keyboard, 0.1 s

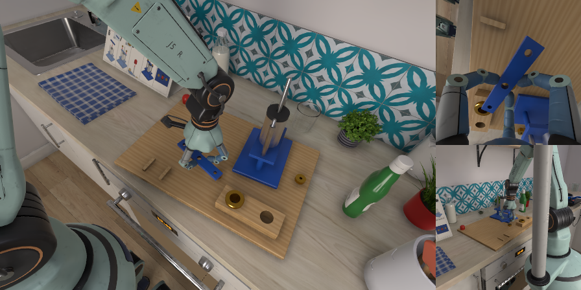R -19 500 367, -6 100 4, 69 1 72, 30, tips 0 -25 134, 18 13 131, -18 13 131. Base. Camera 590, 4 77 64, 100 -5 0

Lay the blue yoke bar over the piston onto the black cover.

> d13 r21 w4 e6 x15
